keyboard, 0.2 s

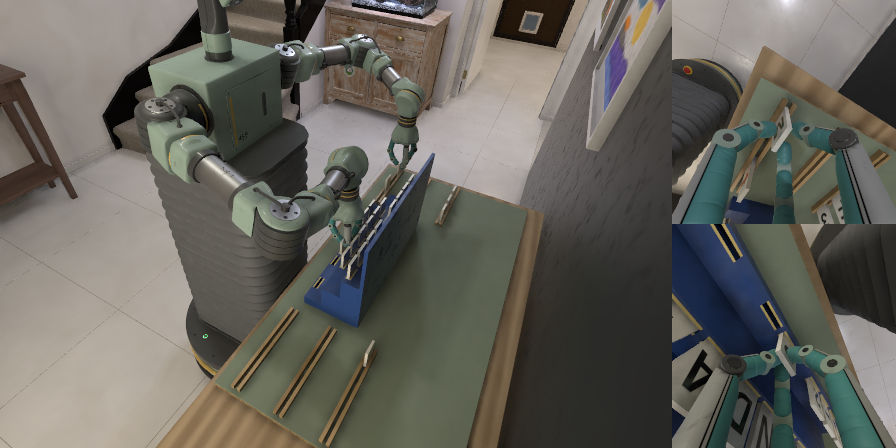R 60 725 740, 4 100 -5, -5 5 100, 2, tips 0 -9 145, 11 6 147, -6 1 145. L 267 738 1155, 5 100 -3, 85 -2 52, 19, tips 0 18 146, 15 -9 146, -15 -9 146. Base. Camera 804, 3 67 74, 100 -4 0

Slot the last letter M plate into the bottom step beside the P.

R> x2 thumb 0 -8 4 index 14 8 8 middle -11 4 6 L> x9 thumb 0 -3 0 index -2 1 0 middle 2 1 0
